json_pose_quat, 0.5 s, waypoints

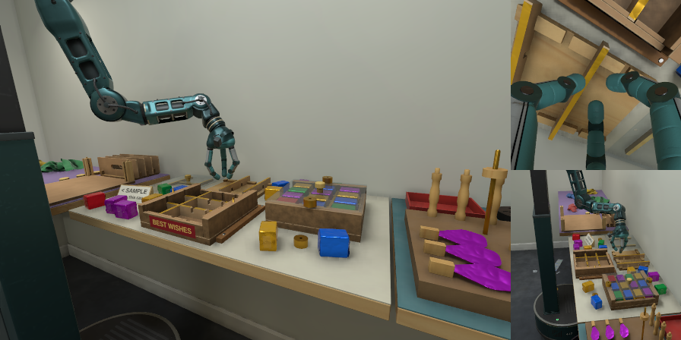R 337 -325 81, 0 -1 -100, 3 100 -1, 27, tips 0 -22 152, 18 11 152, -19 11 152. Base. Camera -318 -777 261, 87 44 -21, 44 -90 -4
{"arm": {"position": [0.337, -0.325, 0.081], "rotation": [0.002, 0.013, 1.000, -0.004], "gripper": 0.027, "thumb": [0.000, -0.022, 0.152], "index": [0.018, 0.011, 0.152], "middle": [-0.019, 0.011, 0.152]}, "base": [0.000, 0.000, 0.000]}

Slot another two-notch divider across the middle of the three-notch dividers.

{"arm": {"position": [0.396, -0.328, 0.081], "rotation": [-0.001, 0.013, 1.000, 0.000], "thumb": [0.000, -0.022, 0.153], "index": [0.019, 0.011, 0.153]}}
